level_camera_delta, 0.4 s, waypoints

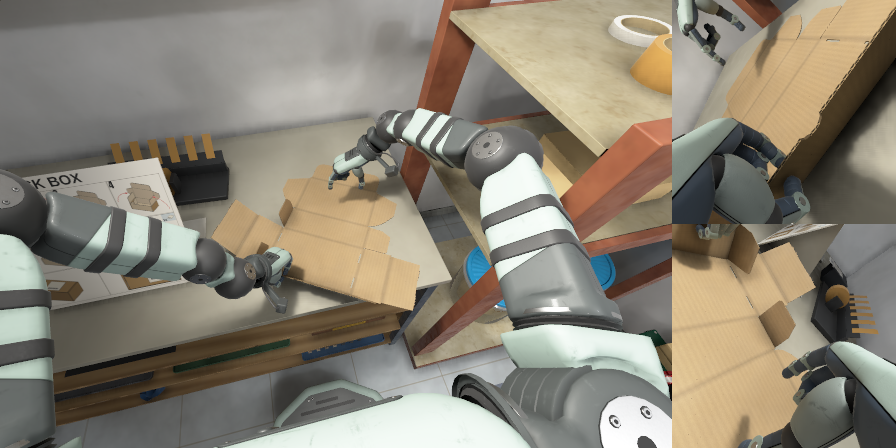R 26 578 520, -1 100 -1, -100 -1 -2, 47, tips 13 -1 104, 13 80 106, 5 37 63, -9 33 55. L -124 636 290, -1 100 0, -40 0 -92, 0, tips 15 -28 90, 16 -43 91, 5 -38 52, -9 -35 47. Base. Head -13 55. Camera 669, 0 82 57, 100 0 0

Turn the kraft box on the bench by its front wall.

R501500500500500500500t500500500i500499501m500500500r500500500 L497501495500498500518t499513501i498484500m500501506r500501505 B500499500
